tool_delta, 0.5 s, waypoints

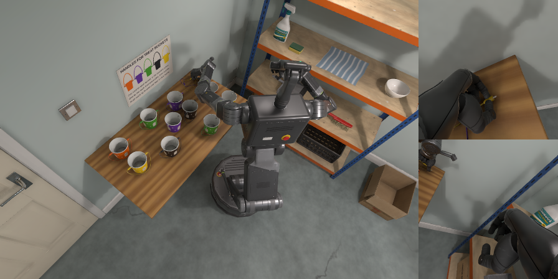R 526 1140 1233, -13 97 22, -51 -26 82, 11, tips 18 28 106, 18 65 108, 7 43 74, -10 40 66, -21 39 60. L -11 1343 1363, 2 100 5, 93 0 -36, 0, tips 18 -36 106, 19 -54 108, 7 -45 65, -10 -41 58, -21 -41 53. Base. Camera 2143, 6 85 52, 100 -7 0

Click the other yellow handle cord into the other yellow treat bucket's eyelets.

R500500500500500500501t500500500i500500500m500500500r500500499l500500500 L501500477500500501501t502487493i503514491m500500499r500499499l500499499 B500500500
